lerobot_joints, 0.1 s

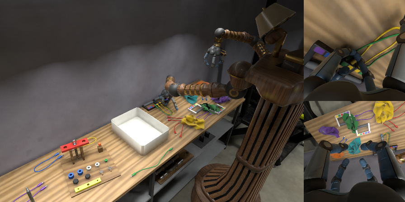R joints 42 102 -71 118 106 -103 41, 561 -132 483, 5 -6 -100, 79 61 1, 60, tips 0 -40 179, 40 0 179, 0 39 179, -39 0 179. L joints 22 69 -94 61 68 -82 52, 805 155 20, -2 12 -99, -99 -15 0, 163, tips 0 149 154, 8 2 177, 0 -34 132, -6 2 176. Torso joints 398. Base. Camera -480 1331 1170, 66 -52 -54, -59 -81 5
{"right_j1.pos": 42.3, "right_j2.pos": 101.8, "right_j3.pos": -71.3, "right_j4.pos": 118.3, "right_j5.pos": 105.6, "right_j6.pos": -103.0, "right_j7.pos": 41.2, "right_grip.pos": 31, "right_thumb_x.pos": 0.0, "right_thumb_y.pos": -39.9, "right_thumb_z.pos": 178.8, "right_index_x.pos": 39.7, "right_index_y.pos": 0.2, "right_index_z.pos": 178.6, "right_middle_x.pos": -0.2, "right_middle_y.pos": 39.4, "right_middle_z.pos": 178.7, "right_ring_x.pos": -39.4, "right_ring_y.pos": 0.3, "right_ring_z.pos": 178.9, "left_j1.pos": 22.2, "left_j2.pos": 68.6, "left_j3.pos": -93.7, "left_j4.pos": 61.4, "left_j5.pos": 67.8, "left_j6.pos": -81.9, "left_j7.pos": 51.5, "left_grip.pos": 84, "left_thumb_x.pos": 0.0, "left_thumb_y.pos": 148.8, "left_thumb_z.pos": 154.5, "left_index_x.pos": 8.3, "left_index_y.pos": 1.6, "left_index_z.pos": 177.1, "left_middle_x.pos": 0.1, "left_middle_y.pos": -34.2, "left_middle_z.pos": 132.3, "left_ring_x.pos": -6.4, "left_ring_y.pos": 2.0, "left_ring_z.pos": 175.8, "t1.pos": 398.2, "forward.pos": 0.0, "left.pos": 0.0, "turn_left.pos": 0.0}

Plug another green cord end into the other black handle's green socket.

{"right_j1.pos": 42.3, "right_j2.pos": 101.7, "right_j3.pos": -71.3, "right_j4.pos": 118.3, "right_j5.pos": 105.5, "right_j6.pos": -103.0, "right_j7.pos": 41.2, "right_grip.pos": 31, "right_thumb_x.pos": 0.0, "right_thumb_y.pos": -40.4, "right_thumb_z.pos": 178.5, "right_index_x.pos": 39.6, "right_index_y.pos": 0.2, "right_index_z.pos": 178.6, "right_middle_x.pos": -0.3, "right_middle_y.pos": 39.1, "right_middle_z.pos": 177.9, "right_ring_x.pos": -39.7, "right_ring_y.pos": 0.3, "right_ring_z.pos": 179.0, "left_j1.pos": 20.9, "left_j2.pos": 68.7, "left_j3.pos": -93.2, "left_j4.pos": 58.7, "left_j5.pos": 67.7, "left_j6.pos": -81.5, "left_j7.pos": 50.7, "left_grip.pos": 84, "left_thumb_x.pos": 0.0, "left_thumb_y.pos": 148.9, "left_thumb_z.pos": 154.4, "left_index_x.pos": 0.3, "left_index_y.pos": -1.4, "left_index_z.pos": 173.1, "left_middle_x.pos": 0.1, "left_middle_y.pos": -34.3, "left_middle_z.pos": 132.2, "left_ring_x.pos": -4.4, "left_ring_y.pos": -2.0, "left_ring_z.pos": 175.8, "t1.pos": 398.2, "forward.pos": 0.0, "left.pos": 0.1, "turn_left.pos": 0.0}
